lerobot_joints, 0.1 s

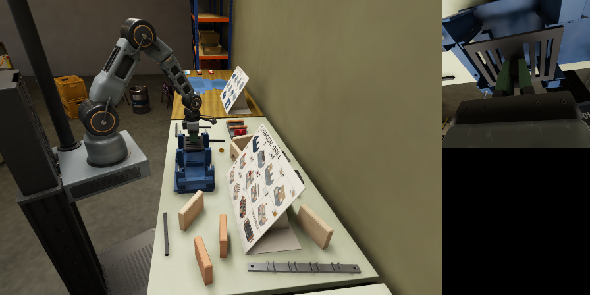R joints -3 30 121 0 29 30, 442 22 133, 0 0 -100, -45 -89 0, 12. Torso joints 579. Base. Camera -24 -881 682, 49 71 -51, 83 -56 2
{"j1.pos": -3.2, "j2.pos": 29.6, "j3.pos": 121.2, "j4.pos": 0.4, "j5.pos": 29.2, "j6.pos": 29.7, "grip.pos": 13, "t1.pos": 578.8, "forward.pos": 0.0, "left.pos": 0.0, "turn_left.pos": 0.0}

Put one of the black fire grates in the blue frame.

{"j1.pos": -3.2, "j2.pos": 33.3, "j3.pos": 120.8, "j4.pos": 0.5, "j5.pos": 25.8, "j6.pos": 29.7, "grip.pos": 0, "t1.pos": 578.9, "forward.pos": 0.2, "left.pos": 0.0, "turn_left.pos": 0.0}
